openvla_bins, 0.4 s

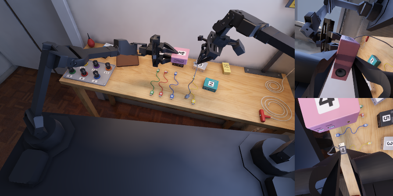R 231 -162 660, -27 53 81, 28 -76 59, 13. L 126 -191 671, 96 21 -20, 4 60 80, 29. Camera 695, 0 -57 -82

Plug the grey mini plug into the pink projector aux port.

135 126 120 127 128 128 13 131 127 127 128 128 128 72
